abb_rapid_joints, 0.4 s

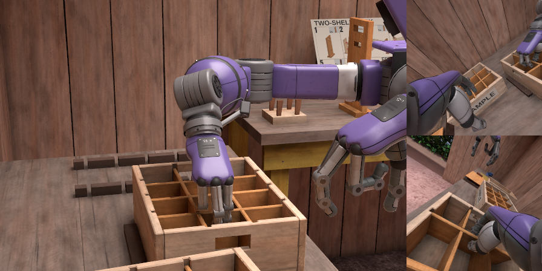R joints 126 17 -83 81 107 -63 -27, 534 98 87, -3 3 -100, 3 100 3, 7, tips 15 34 125, 22 55 126, 6 56 124, -10 43 55. L joints 146 95 -72 124 92 -86 32, 416 367 222, 6 -5 -100, -100 -2 -6, 64, tips 15 -7 125, 24 -85 126, 7 -86 125, -10 -40 66. Torso joints 272. Base. Camera 707 1003 506, -15 -95 -29, -99 16 0
T_ROB_R: MoveAbsJ [126.0,16.9,-82.9,80.7,107.4,-63.0,-27.5], vmax, fine, tool0;
T_ROB_R: g_MoveTo 6.5;
T_ROB_R: Set_thumb [14.6,34.1,124.5];
T_ROB_R: Set_index [22.1,54.9,126.0];
T_ROB_R: Set_middle [6.4,56.4,124.4];
T_ROB_R: Set_ring [-10.0,42.8,55.4];
T_ROB_L: MoveAbsJ [146.1,95.1,-72.0,124.2,91.8,-86.5,31.9], vmax, fine, tool0;
T_ROB_L: g_MoveTo 63.5;
T_ROB_L: Set_thumb [15.4,-7.1,124.7];
T_ROB_L: Set_index [23.8,-85.5,125.6];
T_ROB_L: Set_middle [6.7,-85.7,125.3];
T_ROB_L: Set_ring [-10.0,-40.4,66.1];
Set_torso [272.1];
Set_base [0.0,0.0,0.0];

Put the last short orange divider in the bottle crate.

T_ROB_R: MoveAbsJ [133.6,15.2,-79.5,76.5,112.7,-69.8,-26.4], vmax, fine, tool0;
T_ROB_R: g_MoveTo 39.5;
T_ROB_R: Set_thumb [15.5,15.6,124.5];
T_ROB_R: Set_index [22.5,73.3,125.9];
T_ROB_R: Set_middle [6.4,76.6,125.8];
T_ROB_R: Set_ring [-10.0,40.2,63.7];
T_ROB_L: MoveAbsJ [146.2,95.0,-71.9,124.2,91.8,-86.6,31.9], vmax, fine, tool0;
T_ROB_L: g_MoveTo 63.3;
T_ROB_L: Set_thumb [15.4,-6.9,124.7];
T_ROB_L: Set_index [24.1,-85.5,125.5];
T_ROB_L: Set_middle [6.7,-85.9,125.4];
T_ROB_L: Set_ring [-9.9,-40.5,65.5];
Set_base [0.1,-0.1,0.0];
